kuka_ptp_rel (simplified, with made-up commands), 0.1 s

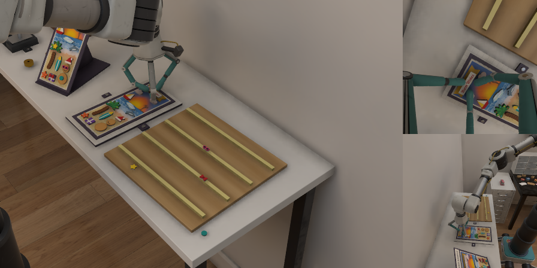R joints 62 -9 -105 55 71 -67 -111, 549 167 -1, 1 0 -100, -100 -5 -1, 20, tips 0 -18 167, 13 9 167, -13 8 166. Torso joints 530. Base. Camera -70 -912 925, 45 62 -65, 81 -59 0

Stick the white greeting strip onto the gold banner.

PTP_REL {A1 0.02, A2 0.04, A3 0.03, A4 0.08, A5 -0.02, A6 -0.05, A7 0.03}
GRIP(20.2)
